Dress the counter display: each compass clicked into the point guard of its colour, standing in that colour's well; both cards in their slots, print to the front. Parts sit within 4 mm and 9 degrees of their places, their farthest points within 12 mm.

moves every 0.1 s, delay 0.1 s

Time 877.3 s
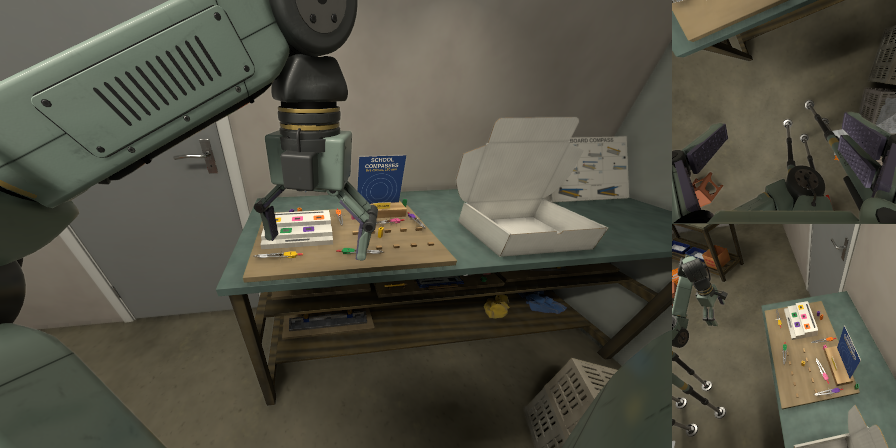C531 R495549315499600502597501477120e427532273

hold
R500498500
R500492500e500492500
R500485500e500484500
R500479500e500479500
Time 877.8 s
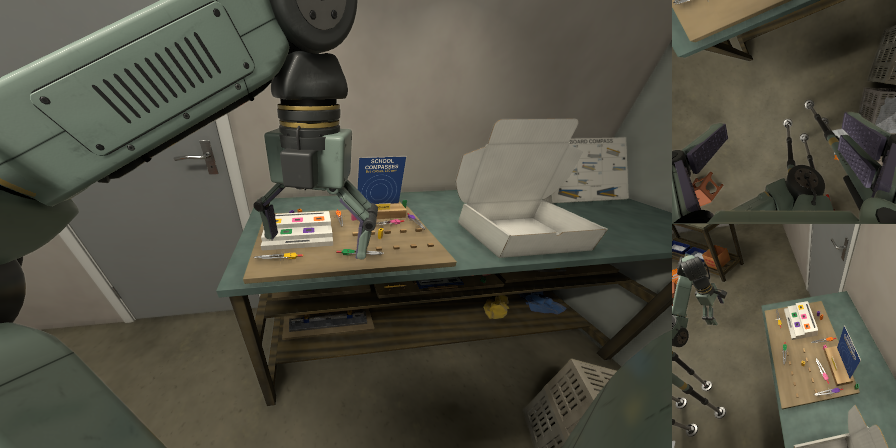C531 R495548315499600502597501477120e428533273

R500474500e502477500
R500475500e502478500
R500480500e500481500
R500482500e499480500
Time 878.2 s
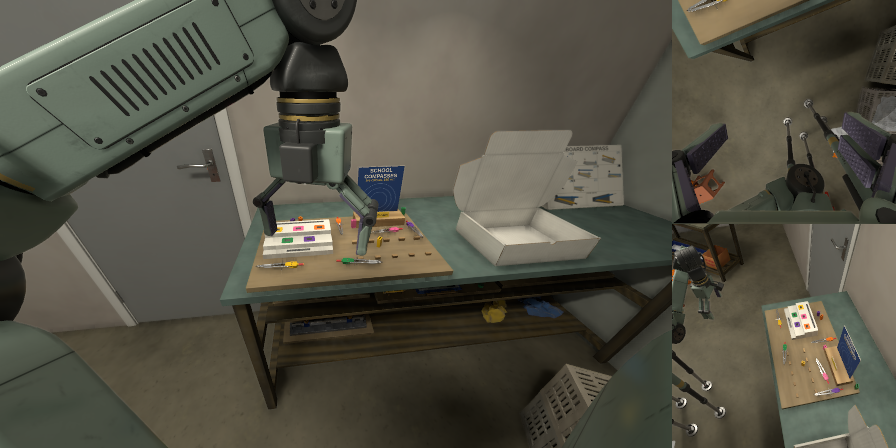C531 R494547315499600502597501478120e428532273

R500480500e500479500
R500480500e500480500
R500481500e500481500
R500481500e500481500
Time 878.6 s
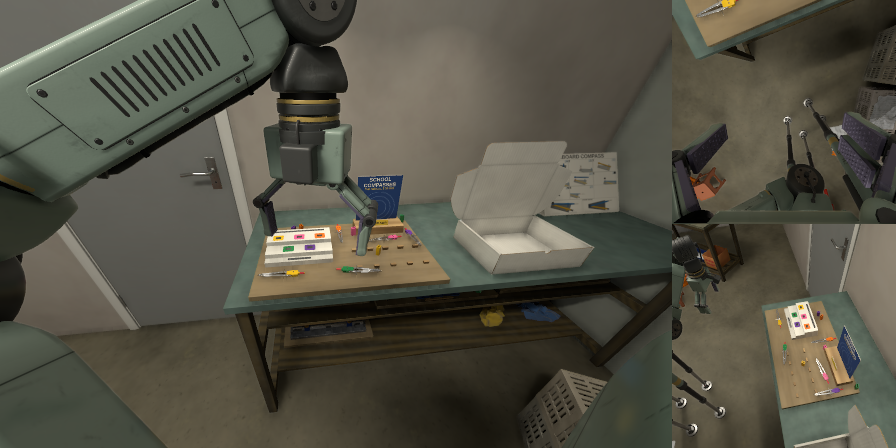C531 R494547315499600502597501478120e428532273

R500483500e499482500
R500490500e497486500
R500497500
hold
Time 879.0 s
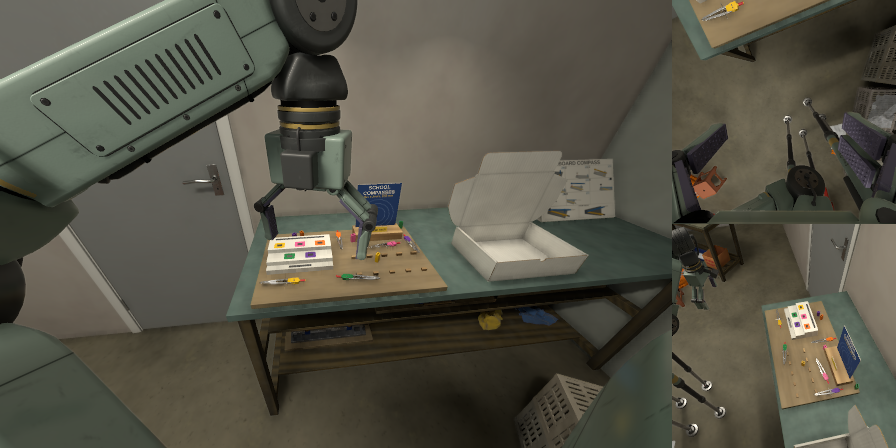C531 R494549315499600502597501477120e427532273

hold
hold
hold
B501499500
B504495500
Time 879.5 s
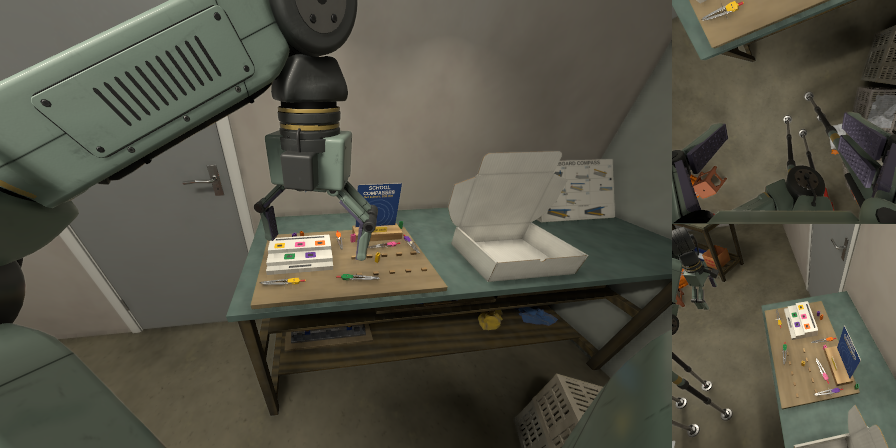C531 R495549315499600502597501477120e427532273

B509488500
B514482500
B519476500
B523471500
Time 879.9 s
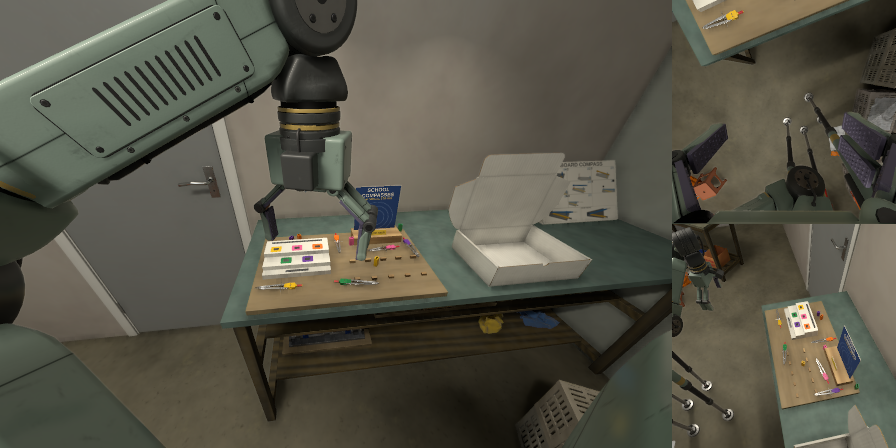C531 R494549315499600502597501477120e427532272

B526467500
B528464500
B530461501
B530460501
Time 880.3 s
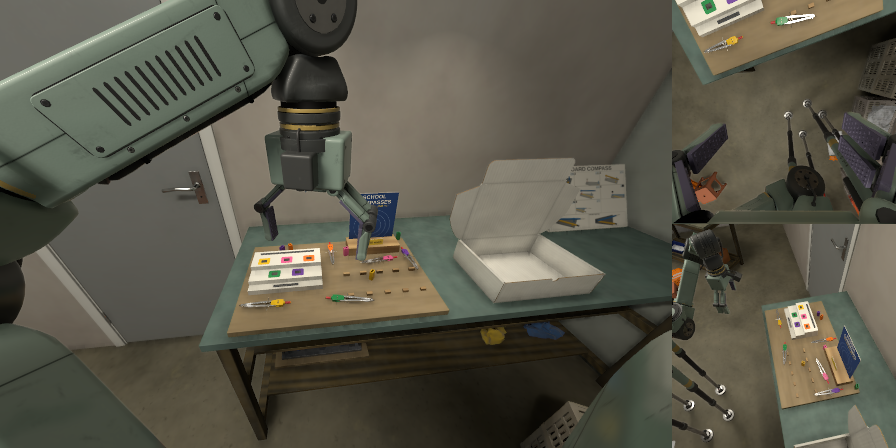C531 R495549315499600502597501477120e426532271

B531460500
B531461500
B530463500
B527465500
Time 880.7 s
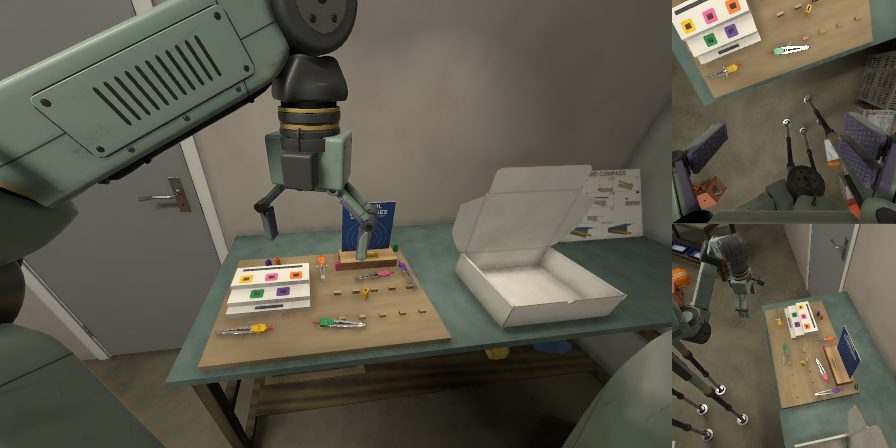C531 R494549315499600502597501477120e426532271

B524468500
B520473500
B517478500
B513485500
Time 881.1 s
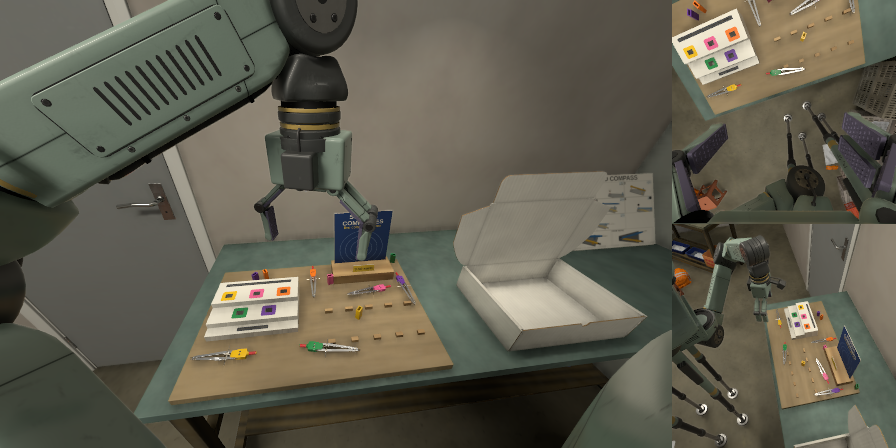C531 R495549315499600502597501477120e427532272

B507491500
hold
hold
hold
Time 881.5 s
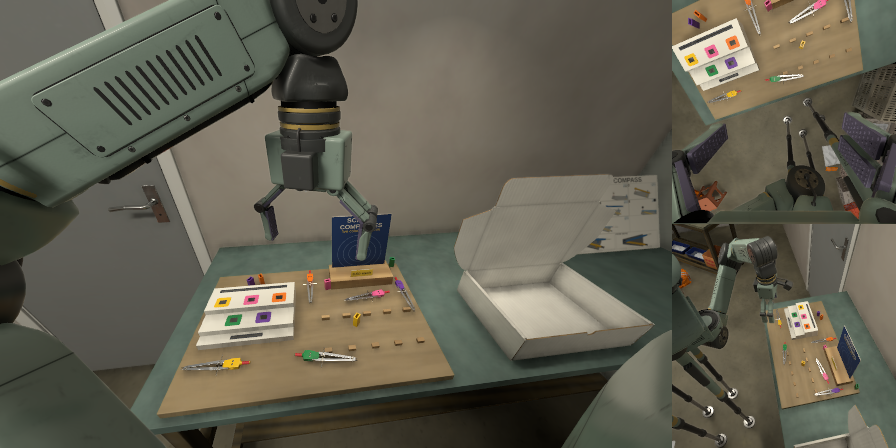C531 R494549315499600502597501478120e427532273

hold
hold
hold
hold
R502506503500500500460
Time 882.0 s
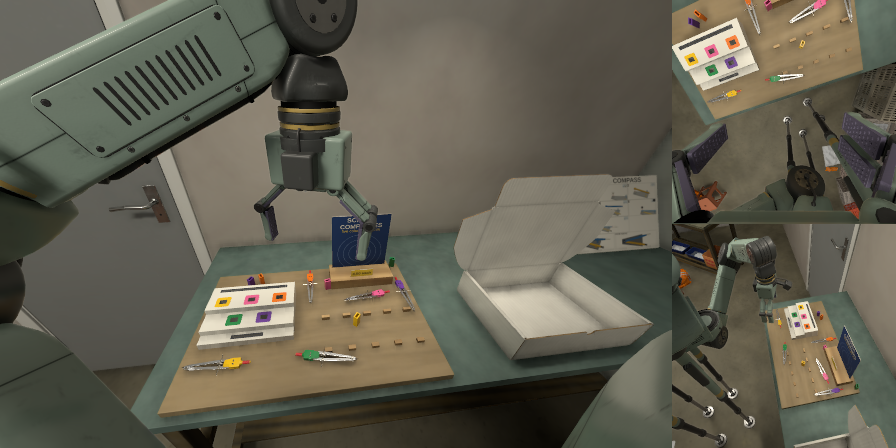C531 R495549315499600502597501478120e427532273

R504513506501501499460
R507524511503504498460
R510534517504507497460
R514543522505508497460
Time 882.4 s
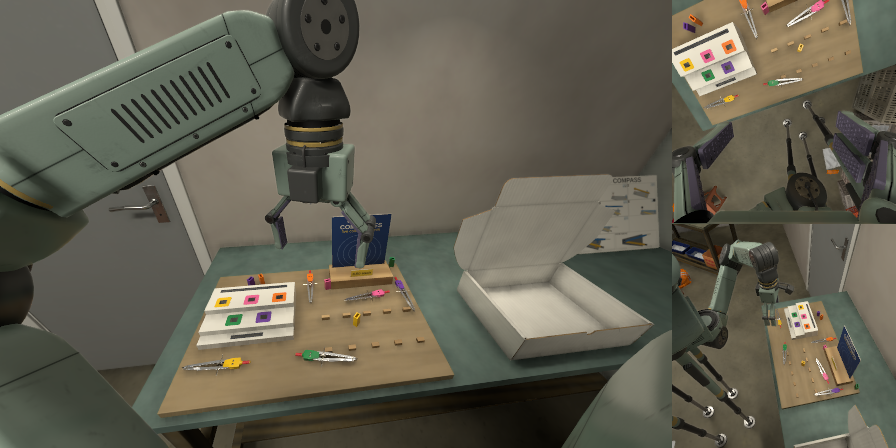C531 R496555317500600504597501475107e426535275

R516548525506509496460
R517549526506509496460
R517550526506508496460
R517551526506508497460e496529520
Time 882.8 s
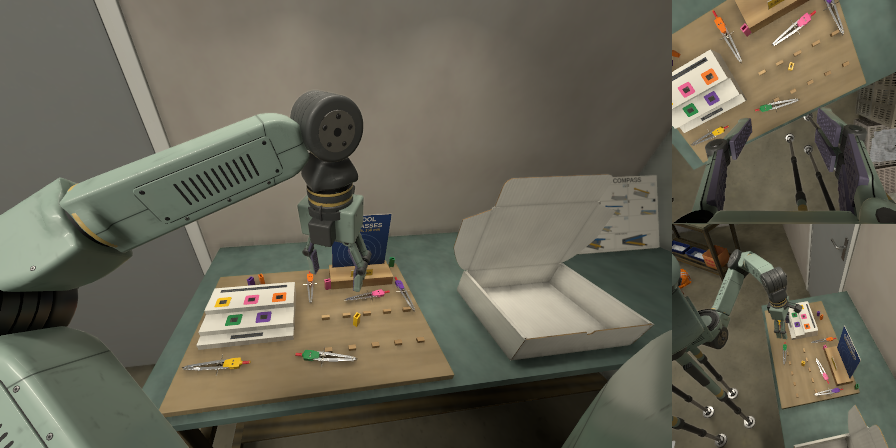C531 R503575328506599511593498463070e423545283

R517551526506508497465
R516551525507508497500
R515552524508508497500
R512547519507508497500
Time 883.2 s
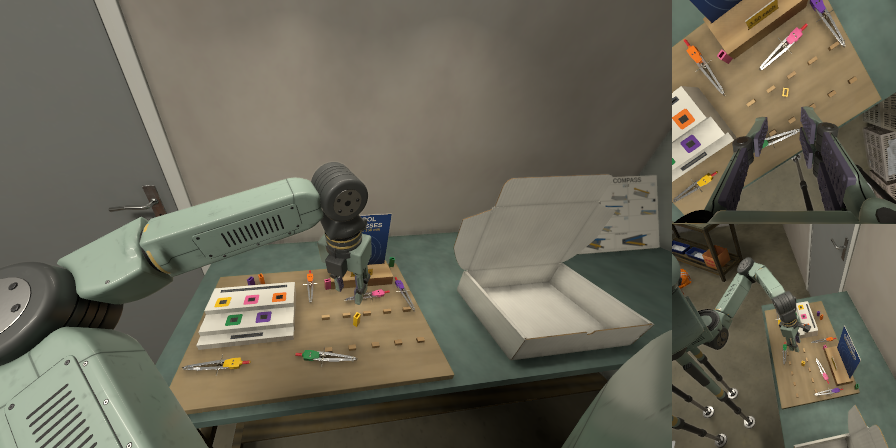C531 R510597339512598518588498452034e422557291

R509541514506507497500
R505529508504504498500
R501517503502502499500
R500508501
